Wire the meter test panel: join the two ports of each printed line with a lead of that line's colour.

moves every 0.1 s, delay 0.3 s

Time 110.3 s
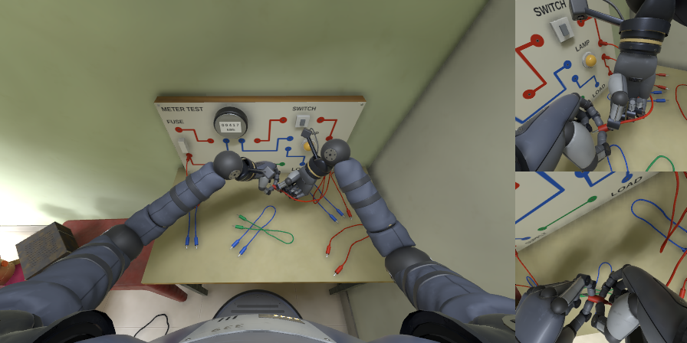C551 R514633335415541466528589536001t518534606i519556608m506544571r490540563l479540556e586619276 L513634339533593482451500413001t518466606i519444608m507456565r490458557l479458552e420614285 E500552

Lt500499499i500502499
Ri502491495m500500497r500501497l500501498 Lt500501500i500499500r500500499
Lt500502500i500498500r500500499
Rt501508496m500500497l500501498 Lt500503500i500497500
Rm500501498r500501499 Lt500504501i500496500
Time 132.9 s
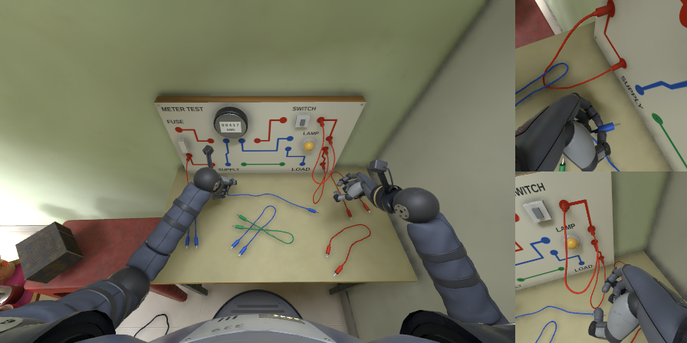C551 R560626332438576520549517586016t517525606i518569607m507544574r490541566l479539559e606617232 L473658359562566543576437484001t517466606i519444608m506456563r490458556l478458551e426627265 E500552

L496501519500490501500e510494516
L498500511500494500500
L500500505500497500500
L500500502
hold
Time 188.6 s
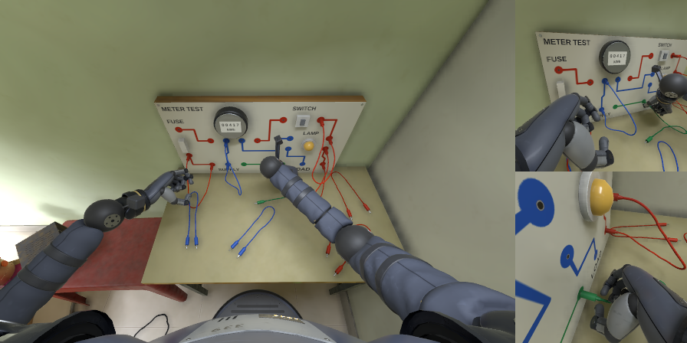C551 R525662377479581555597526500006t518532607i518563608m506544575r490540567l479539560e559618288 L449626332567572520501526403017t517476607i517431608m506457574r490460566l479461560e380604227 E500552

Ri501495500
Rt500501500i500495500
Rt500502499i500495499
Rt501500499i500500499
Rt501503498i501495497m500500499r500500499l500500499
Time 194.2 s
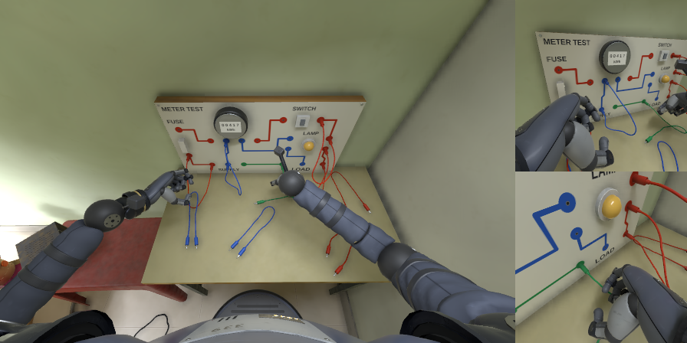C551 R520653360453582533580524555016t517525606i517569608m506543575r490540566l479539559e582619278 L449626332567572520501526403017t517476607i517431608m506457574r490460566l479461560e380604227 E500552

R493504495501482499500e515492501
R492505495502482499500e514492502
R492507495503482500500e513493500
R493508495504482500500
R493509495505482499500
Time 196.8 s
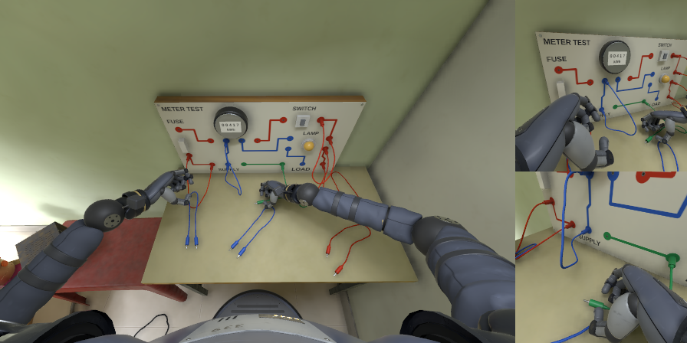C551 R503670348448584485472500596012t517527606i517566608m506543575r490540566l479539559e597604287 L449626332567572520501526403017t517476607i517431608m506457574r490460566l479461560e380604227 E500552

R500505499t501503500i501495500
Rt500503500i501495500
Rt500504500i501495500
Rt499504500i500495500
Rt500501499i500498499m500500499
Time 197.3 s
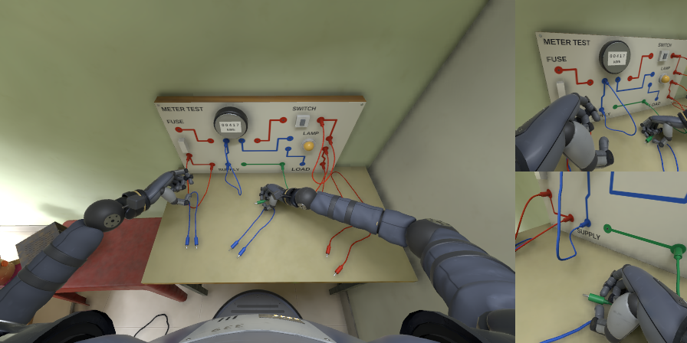C551 R503675348447584485472500596006t518531606i518560608m506543575r490540566l479539559e595606287 L449626332567572520501526403017t517476607i517431608m506457574r490460566l479461560e380604227 E500552

Rt500504498i501495497m500500498r500500499l500500499
R501502500t501508496i502492495m500500497r500500497l501500497
R501500500t500509496m500500497
R501498500499501500500i501492496m500500497r500500497
R500491500498502500500t500507497i500493496m500500497r500500497l501500497
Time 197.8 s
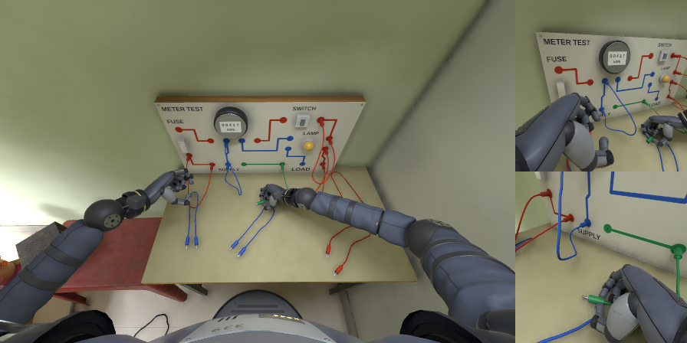C551 R503675348447584485473500596002t518533606i519556608m506543574r490540565l479539559e595606287 L449626332567572520501526403017t517476607i517431608m506457574r490460566l479461560e380604227 E500552

R499483501497503500500t500504498i500495498m500500497
R498477502495506501500m500500497r500500497
R497474502492509502500t500503498m500500497l500501498
R496479503489511502500m500500497r499501498
R495485504488513501500m500501498
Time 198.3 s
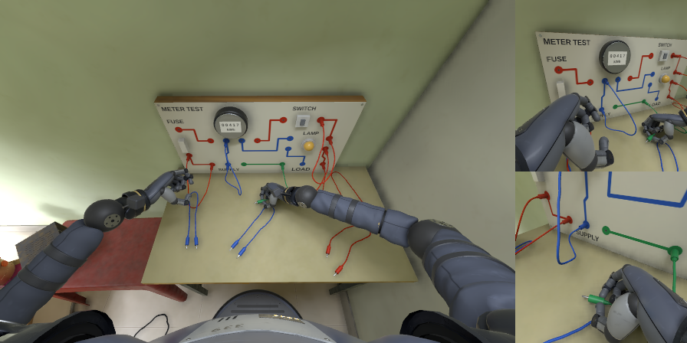C551 R503671348447583484475502597001t518534606i519556608m506543569r491540561l480539555e596605286 L449626332567572520501526403017t517476607i517431608m506457574r490460566l479461560e380604227 E500552

R494491504488513501500r499502499l500501499e492501505
R494495504488513502500e491502505
R495496505488514502500e490503505
R494497503487514502500
R495496504488514502500
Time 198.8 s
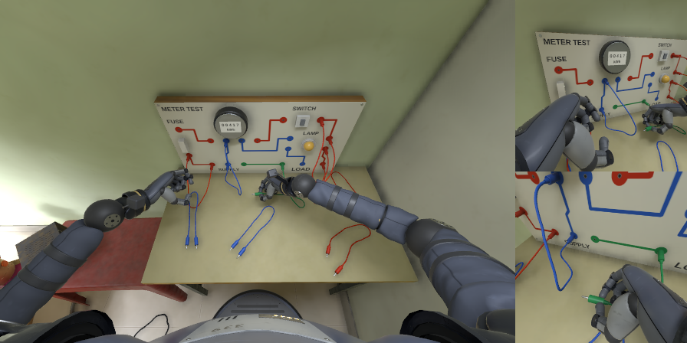C551 R501661349441578481496521598001t518534606i518556609m506544565r490541558l479540553e595606287 L449626332567572520501526403017t517476607i517431608m506457574r490460566l479461560e380604227 E500552

R495495504488513501500
R495494504487513501500
R494494504487514502500
R495494504488514502500
R495494503488513502500
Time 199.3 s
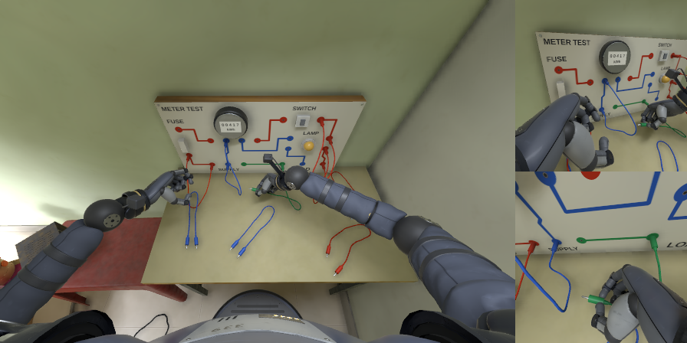C551 R498659351434572480517541590001t518534606i518556609m506544565r490542558l479541552e589607289 L449626332567572520501526403017t517476607i517431608m506457574r490460566l479461560e380604227 E500552

R495494504488514502500
R494494504488514502500
R495496504489513503500
R495498504490513506500
R495501503492514508500e496504497
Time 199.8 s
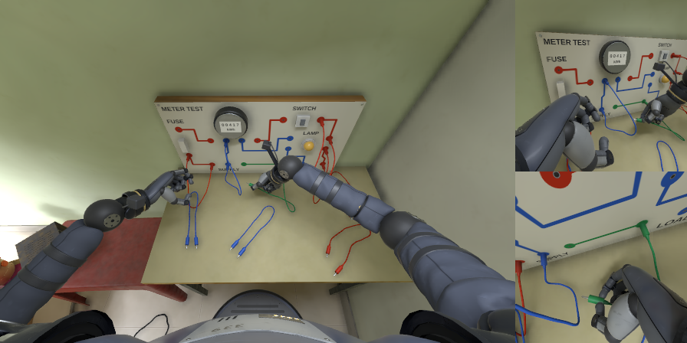C551 R495656353426565481536561570001t518534606i518556609m506544565r490542558l479541552e582608292 L449626332567572520501526403017t517476607i517431608m506457574r490460566l479461560e380604227 E500552

R495503503493514510500
R496503503494514511500
R496504503495514511500
R495504504495514511500
R494504504494514511500
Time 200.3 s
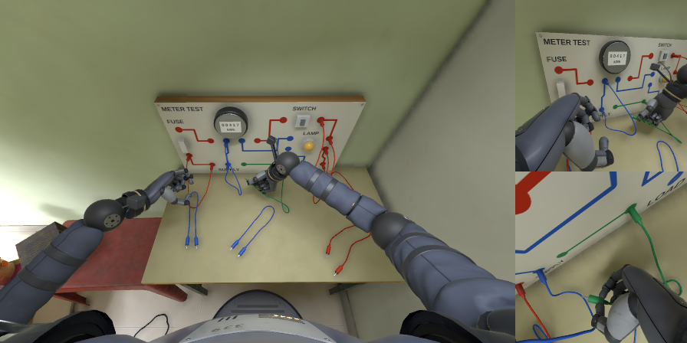C551 R491654356415552492544578544001t518534606i518556609m506544565r490542558l479541552e579610292 L449626332567572520501526403017t517476607i517431608m506457574r490460566l479461560e380604227 E500552

R494504503494514511500
R494504503495514511500
R495504503495514511500
R495504502495514511500
R494503502494515511500
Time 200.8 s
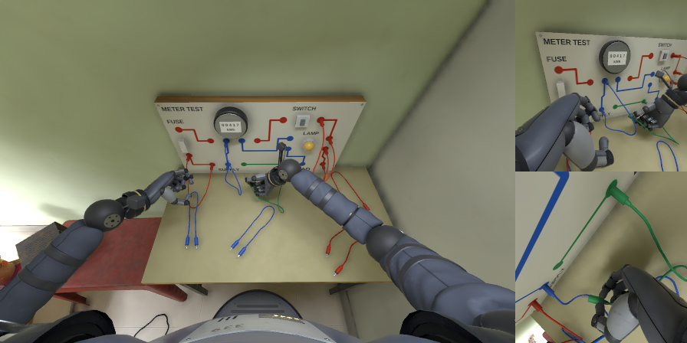C551 R488656359407535509536590526001t518534606i518556609m506544565r490542558l479541552e576616286 L449626332567572520501526403017t517476607i517431608m506457574r490460566l479461560e380604227 E500552

R494503504494515511500
R494504510495514511500
R495504516495513510500e487503499
R495503521495513510500e485500505
R496502524495512509500
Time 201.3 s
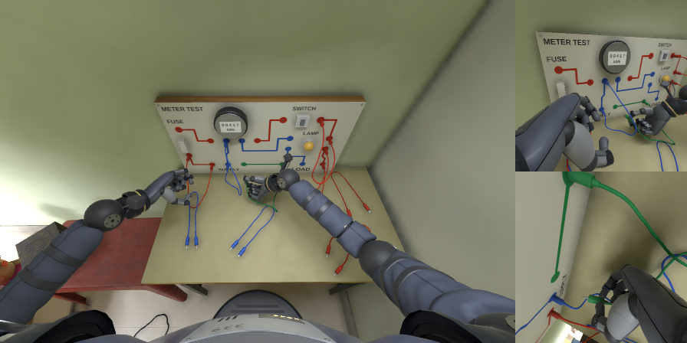C551 R485657361407518532521597508001t518534606i518556609m506544565r490542558l479541552e572622279 L449626332567572520501526403017t517476607i517431608m506457574r490460566l479461560e380604227 E500552

R496502520496509507500
R498501513498506504500
R499501505499503502500
R500500501
hold
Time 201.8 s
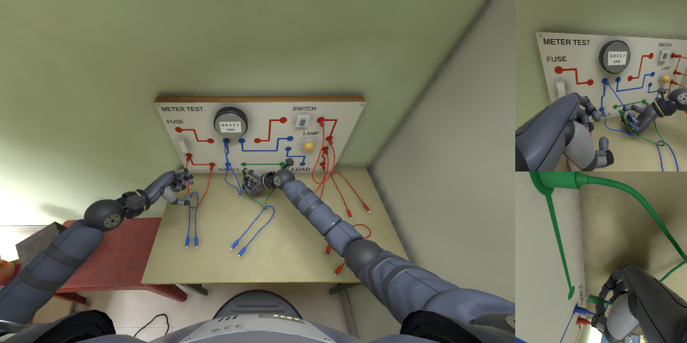C551 R482658372415505552503600495001t518534606i518556609m506544565r490542558l479541552e563622281 L449626332567572520501526403017t517476607i517431608m506457574r490460566l479461560e380604227 E500552

hold
R500500502500498500500
R500500505499496500500
R500500507499496500500
R500500508499497500500
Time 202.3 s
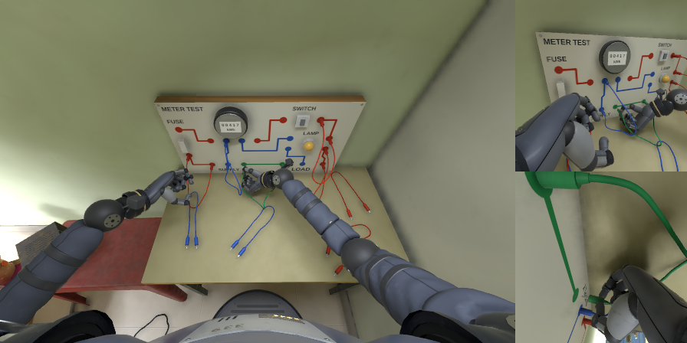C551 R482659374417504555500600494001t518534606i518556609m506544565r490542558l479541552e562622281 L449626332567572520501526403017t517476607i517431608m506457574r490460566l479461560e380604227 E500552

R500500507
R500499506500499500500
R500500504
R500499504
Rt501505498i501494497
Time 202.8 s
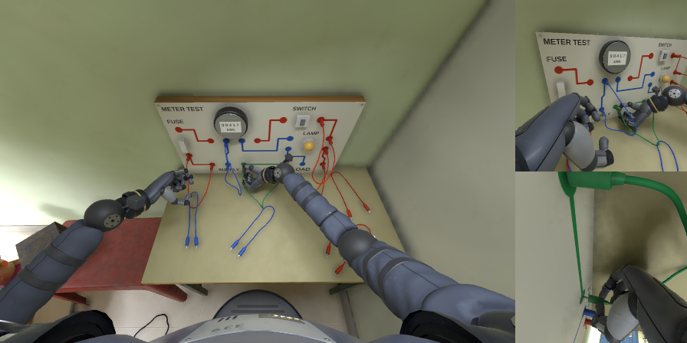C551 R482659378414504550500600492001t518534606i518556609m506544565r490542558l479541552e561619285 L449626332567572520501526403017t517476607i517431608m506457574r490460566l479461560e380604227 E500552

Ri501493497m500500499r500501499l500500499
Rt501506497i502492496m500501498l500501499
Rt501507497r500501498
Rt501510495i502489494
R500499504t502515492i502485490
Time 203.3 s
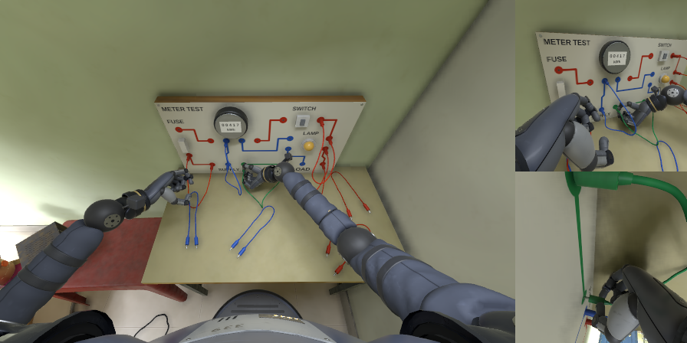C551 R482659379413504550500600492001t517534606i518556609m506544565r490542558l478541552e560618287 L449626332567572520501526403017t517476607i517431608m506457574r490460566l479461560e380604227 E500552

R500499505t502518490i503482488
R500499506t503518490
R501499506
R501499507
R501499509
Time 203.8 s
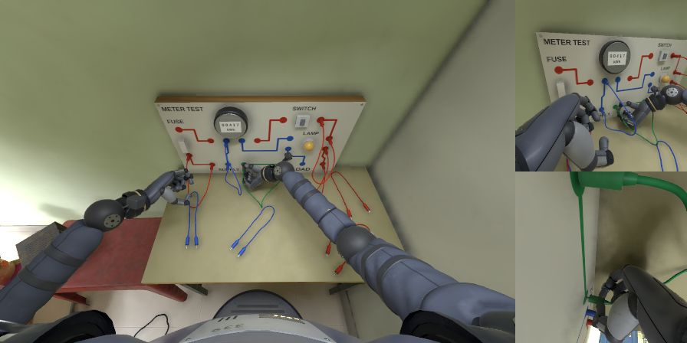C551 R482659379414504550500600492001t517534606i519556608m506545563r490543556l478542551e559618287 L449626332567572520501526403017t517476607i517431608m506457574r490460566l479461560e380604228 E500552

R501498510
R501498510
hold
R501498506
hold
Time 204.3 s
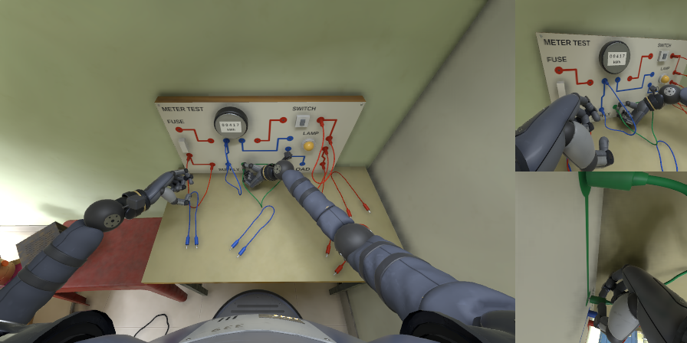C551 R482659382413504550500600492001t515535606i519556608m506545563r490543556l478542551e558617289 L449626332567572520501526403017t517476607i517431608m506457574r490460566l479461560e380604228 E500552

hold
R501499502
R500500499
R500500499
hold
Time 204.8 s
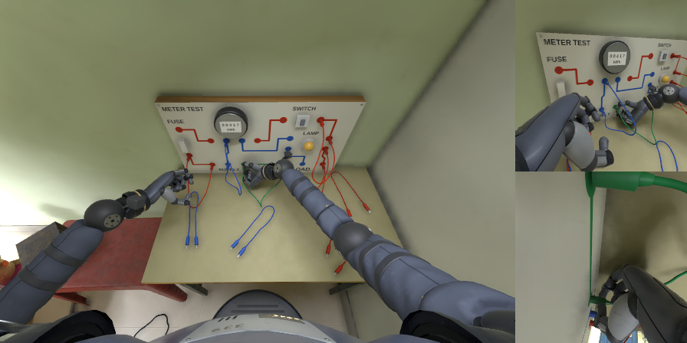C551 R482659382413505550500600492001t515535606i519556608m506545563r490543556l478542551e558616289 L449626332567572520501526403017t517476607i517431608m506457574r490460566l479461560e380604228 E500552

Rt504514492i503485491m500500499r500501499l500500499
Rt503510495i502489494
Rt503509496i502491495
Rt502505497i501496496m500500502r500499502l500499501
Rt501497500i499506498m500498507r500499504l501498505
